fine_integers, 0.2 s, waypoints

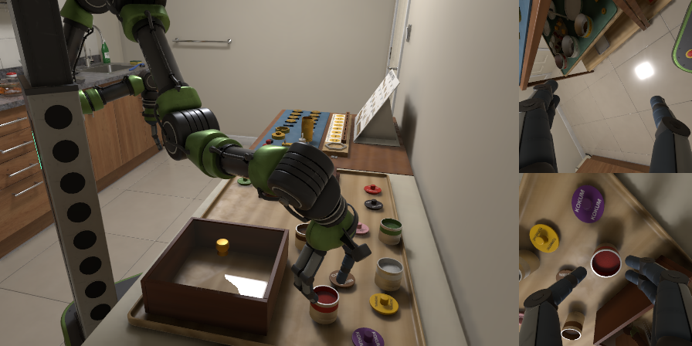R 174 -809 76, 0 1 -100, -100 6 0, 54, tips 0 -36 145, 12 36 146, -12 36 147. L 307 218 57, 57 0 -82, -82 0 -57, 126, tips 0 75 145, 12 -74 147, -12 -74 147. Base. Camera -215 -1165 510, 52 76 -40, 82 -57 1
17431,-80933,7584,-21524,22799,31,5445,0,-3576,14494,1151,3587,14626,-1152,3572,14656,30711,21773,5659,-18748,18806,-5827,12610,0,7518,14543,1152,-7409,14653,-1151,-7409,14653,0,0,0

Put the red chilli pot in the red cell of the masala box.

17472,-80891,5588,-21531,22804,19,4889,0,-3103,14445,1152,3272,14576,-1151,3248,14656,30732,21774,5654,-18753,18810,-5824,12610,0,7519,14542,1152,-7410,14652,-1151,-7410,14652,-4,-8,1
